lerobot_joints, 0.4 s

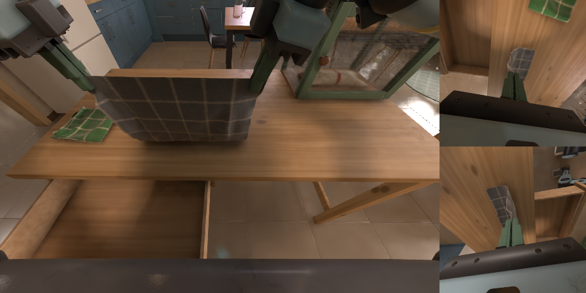R joints 137 27 -68 101 102 -100 -13, 487 -67 1046, 14 23 -96, -99 0 -14, 2. L joints 145 52 -78 104 107 -105 -34, 492 257 1045, 13 -10 -99, 99 0 14, 2. Torso joints 296. Base. Head 0 52. Camera 223 0 1189, 62 0 -79, 0 -100 0
{"right_j1.pos": 136.8, "right_j2.pos": 27.4, "right_j3.pos": -67.7, "right_j4.pos": 100.9, "right_j5.pos": 102.4, "right_j6.pos": -100.0, "right_j7.pos": -12.7, "right_grip.pos": 2, "left_j1.pos": 144.7, "left_j2.pos": 52.1, "left_j3.pos": -77.7, "left_j4.pos": 104.1, "left_j5.pos": 107.2, "left_j6.pos": -104.8, "left_j7.pos": -34.0, "left_grip.pos": 2, "t1.pos": 295.9, "forward.pos": 0.0, "left.pos": 0.0, "turn_left.pos": 0.0, "pan.pos": 0.1, "tilt.pos": 52.0}

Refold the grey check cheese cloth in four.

{"right_j1.pos": 133.7, "right_j2.pos": 30.2, "right_j3.pos": -68.1, "right_j4.pos": 111.3, "right_j5.pos": 105.6, "right_j6.pos": -97.6, "right_j7.pos": -4.7, "right_grip.pos": 1, "left_j1.pos": 141.8, "left_j2.pos": 57.1, "left_j3.pos": -77.3, "left_j4.pos": 114.6, "left_j5.pos": 111.0, "left_j6.pos": -103.9, "left_j7.pos": -28.0, "left_grip.pos": 2, "t1.pos": 297.0, "forward.pos": 0.0, "left.pos": 0.2, "turn_left.pos": 0.0, "pan.pos": 0.1, "tilt.pos": 51.9}
